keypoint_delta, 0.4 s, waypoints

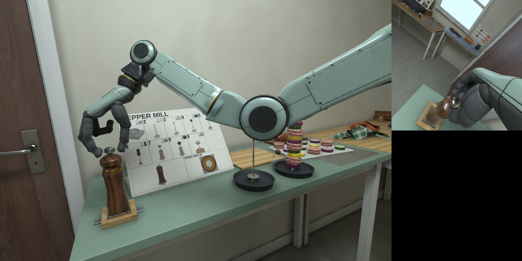R -235 125 484, 0 100 1, -93 0 -37, 36, tips 19 29 148, 31 84 150, 8 84 150, -14 49 79. Base. Camera 325, -1 19 98, 100 6 0

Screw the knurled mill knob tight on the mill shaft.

R500500502482499516520499478t500500500r500500500 B500500500
